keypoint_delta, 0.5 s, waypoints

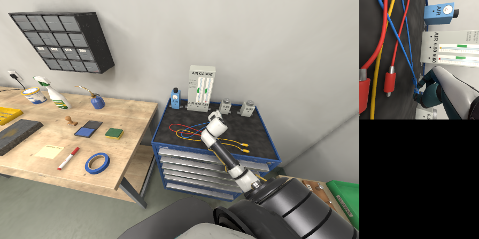R 252 542 533, 68 64 35, -42 -5 90, 2, tips 14 34 124, 16 57 126, 6 45 63, -10 41 56, -22 42 51. Base. Camera 574, 0 70 72, 100 0 0

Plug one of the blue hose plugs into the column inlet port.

R444473507457500569449501551t502513497i502488496m500500501r500501500l501499500 B500500501
